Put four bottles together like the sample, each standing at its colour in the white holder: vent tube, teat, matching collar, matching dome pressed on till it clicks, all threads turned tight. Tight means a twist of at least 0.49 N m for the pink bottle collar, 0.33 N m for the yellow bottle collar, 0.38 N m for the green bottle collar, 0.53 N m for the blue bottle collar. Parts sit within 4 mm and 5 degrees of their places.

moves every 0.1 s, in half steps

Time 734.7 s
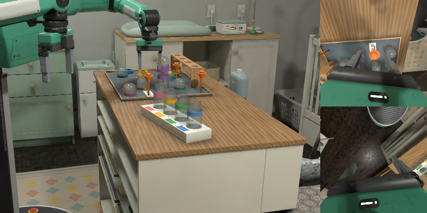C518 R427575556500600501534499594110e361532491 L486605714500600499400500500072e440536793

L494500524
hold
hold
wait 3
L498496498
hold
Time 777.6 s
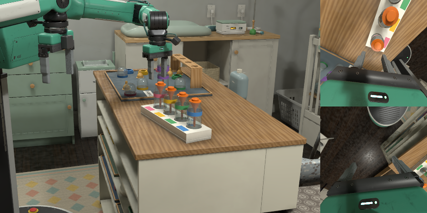C518 R427576555500600501533499594110e361533491 L494602663500600500423500436050e477548752

L454518602
L454522602
L454524600
L454522600
L454522600
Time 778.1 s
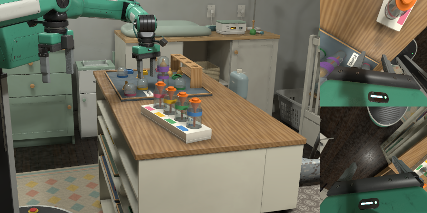C518 R427576556500600501533499594110e361533491 L483607689500600499423500436050e459547777

L454522600
L454524600502500500500
L454524602
L454522600
L454522600
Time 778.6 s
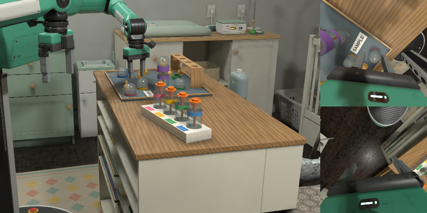C518 R427576556500600501533499594110e361533491 L471614715500600500423500436050e434539796

L452522600
L454522598
L456520594e404458528
L464516580
L474510556
